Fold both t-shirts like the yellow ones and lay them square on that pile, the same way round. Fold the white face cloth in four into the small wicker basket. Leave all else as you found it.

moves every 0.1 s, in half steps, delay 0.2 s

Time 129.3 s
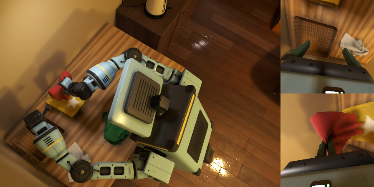C568 R419797375430558541550581470007e516763404 L409810312500600500586500450108e462777261

hold
R500498500500500502500
R502498500
hold
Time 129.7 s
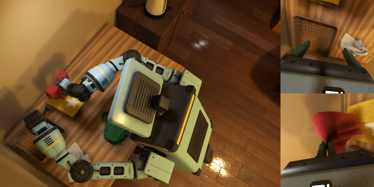C568 R416797375427553543546585473007e515765402 L409810312500600500586500450108e462777261

hold
hold
hold
hold
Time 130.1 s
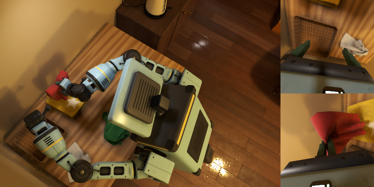C568 R416797375427553543546585473007e515765402 L409810312500600500586500450108e462777261

hold
hold
hold
hold
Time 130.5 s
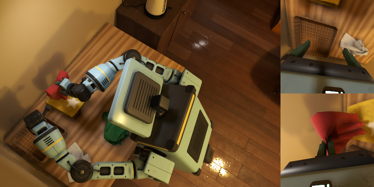C568 R416797375427553543546585473007e515765402 L409810312500600500586500450108e462777261

hold
hold
hold
hold
